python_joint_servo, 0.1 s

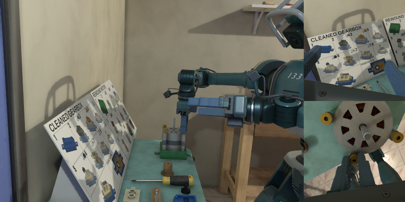R joints 84 40 -81 109 -93 96 93, 427 -145 124, 0 0 -100, -41 -91 0, 14. L joints 34 84 -35 138 13 -26 -129, 476 220 297, 89 -45 -7, -44 -81 -38, 110. Torso joints 399. Base. Camera 670 921 453, -10 -98 -20, -99 9 4
right.servo_j([1.460, 0.704, -1.410, 1.906, -1.624, 1.681, 1.618])
right.gripper.move(0.014)
left.servo_j([0.600, 1.459, -0.613, 2.408, 0.225, -0.447, -2.257])
left.gripper.move(0.110)
torso.move(0.399)
base.move(0.000, 0.000, 0.000)

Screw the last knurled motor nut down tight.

right.servo_j([1.460, 0.704, -1.409, 1.906, -1.624, 1.682, 1.630])
right.gripper.move(0.008)
